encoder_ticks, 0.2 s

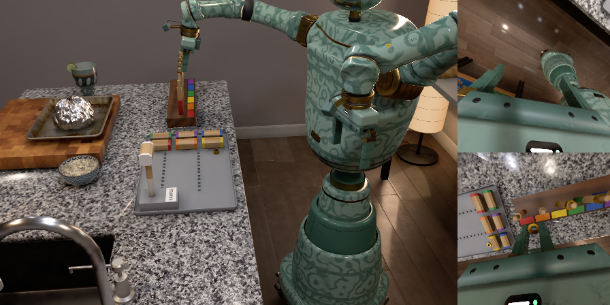R joints 108 70 -93 100 124 -111 82, 482 -414 224, 19 -6 -98, -27 -96 0, 20. L joints 18 135 -13 127 153 -81 41, 297 402 273, 0 0 -100, 0 -100 0, 110. Torso joints 385. Base. Camera 869 1189 837, -28 -81 -52, -94 34 -2
3281,2841,991,3190,3456,789,2982,20,2255,3586,1895,3491,3785,1121,2519,110,385,0,0,2048

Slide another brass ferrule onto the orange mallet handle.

3289,2853,1001,3152,3469,765,2944,0,2254,3586,1895,3491,3785,1121,2519,110,385,0,0,2048
